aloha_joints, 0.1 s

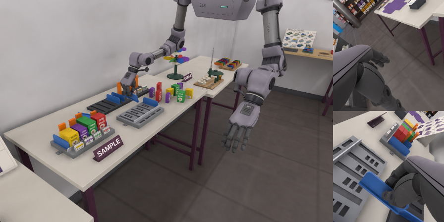R joints -19 16 101 18 -52 -7, 345 -351 108, -12 -4 -99, 98 15 -12, 0, tips 15 40 123, 21 54 125, 5 52 126, -12 41 57, -27 38 52. L joints 0 21 100 19 -62 4, 487 386 219, 0 0 -100, -100 0 0, 96, tips 15 12 123, 26 -105 124, 5 -106 125, -16 -106 122, -40 -102 103. Torso joints 740. Base. Camera 1128 608 660, -67 -57 -47, -66 75 4
[-0.001, 0.369, 1.742, 0.331, -1.085, 0.070, 1.00, 0.015, 0.012, 0.123, 0.026, -0.105, 0.124, 0.005, -0.106, 0.125, -0.016, -0.106, 0.122, -0.040, -0.102, 0.103, -0.325, 0.284, 1.763, 0.313, -0.910, -0.123, 0.00, 0.015, 0.040, 0.123, 0.021, 0.054, 0.125, 0.005, 0.052, 0.126, -0.012, 0.041, 0.057, -0.027, 0.038, 0.052, 0.740, 0.000, 0.000, 0.000]

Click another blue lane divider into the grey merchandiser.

[-0.001, 0.367, 1.742, 0.330, -1.085, 0.069, 1.00, 0.015, 0.012, 0.123, 0.026, -0.105, 0.124, 0.005, -0.106, 0.125, -0.016, -0.106, 0.122, -0.040, -0.102, 0.103, -0.358, 0.112, 1.802, 0.149, -0.972, -0.152, 0.00, 0.019, 0.065, 0.111, 0.020, 0.040, 0.119, 0.005, 0.038, 0.118, -0.012, 0.042, 0.056, -0.027, 0.039, 0.052, 0.740, 0.000, 0.000, 0.000]
